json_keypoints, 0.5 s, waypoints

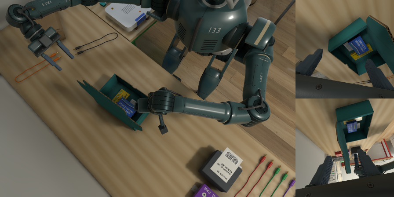R 530 -355 1038, 5 74 -67, -100 7 0, 55. L 484 -1 952, -9 -32 -95, 61 -76 20, 92. Base. Camera 701 158 1725, -30 -22 -93, -55 83 -2
{"right": {"points": [523.2, -443.2, 1118.5, 567.0, -357.5, 1037.7, 492.4, -352.3, 1037.4]}, "left": {"points": [494.6, 36.4, 1065.5, 518.9, -44.4, 963.3, 449.8, 41.5, 940.9]}, "base": [0.0, 0.0, 0.000]}

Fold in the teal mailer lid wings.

{"right": {"points": [542.0, -420.6, 1131.1, 586.0, -333.5, 1051.8, 511.4, -328.3, 1051.4]}, "left": {"points": [523.8, 114.7, 1072.2, 557.3, 28.2, 980.2, 462.8, 68.0, 966.5]}, "base": [0.0, 0.1, 0.000]}
